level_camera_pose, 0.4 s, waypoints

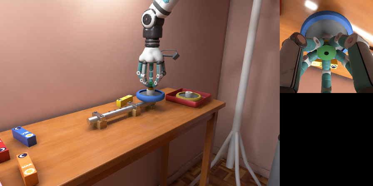R 50 196 798, 0 100 0, -96 0 -28, 29, tips 0 -22 146, 21 -7 146, 13 18 146, -14 19 146, -21 -6 147. Camera 311, 0 29 96, 100 -1 0
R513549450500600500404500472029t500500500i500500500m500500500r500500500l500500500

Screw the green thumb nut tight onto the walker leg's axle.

R512549449500600500417500556016t500514493i480507489m488486490r512484489l521505489
